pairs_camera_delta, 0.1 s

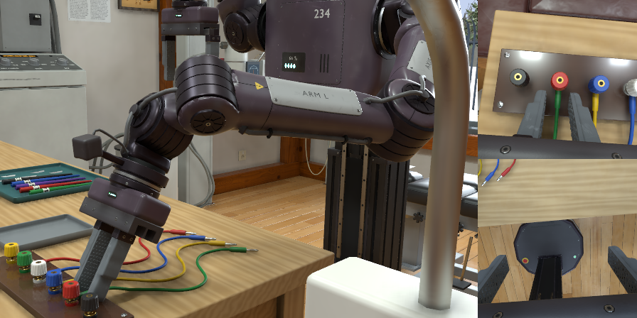R -91 -154 1000, -2 98 20, -70 -16 70, 110. L -174 148 638, -38 91 -17, -70 -15 70, 24. Camera 1151, 2 -98 -20

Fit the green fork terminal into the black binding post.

R: position x=+0 y=+0 z=+0 | L: position x=+0 y=+0 z=+0 rotation rx=+0.0 ry=+0.0 rz=+0.1 grip=-24
